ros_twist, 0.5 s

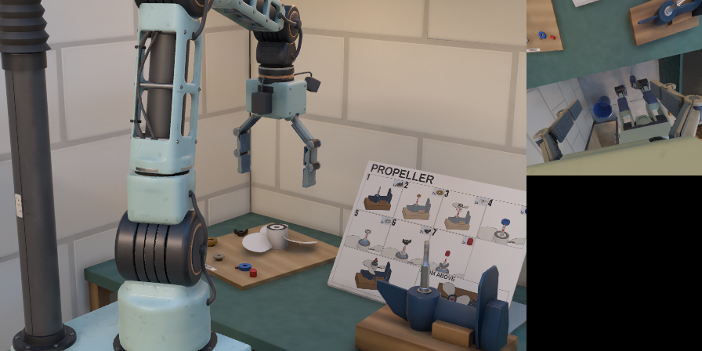R 419 105 333, 0 0 -100, 0 -100 0, 138. Base. Camera -743 -810 744, 75 61 -26, 63 -78 0

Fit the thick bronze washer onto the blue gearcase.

twist: {linear: {x: 0.000, y: 0.000, z: 0.000}, angular: {x: 0.00, y: 0.00, z: 0.00}}
gripper: {position: 0.138}
cmd_vel: {linear: {x: 0.212, y: 0.137}, angular: {z: -0.003}}
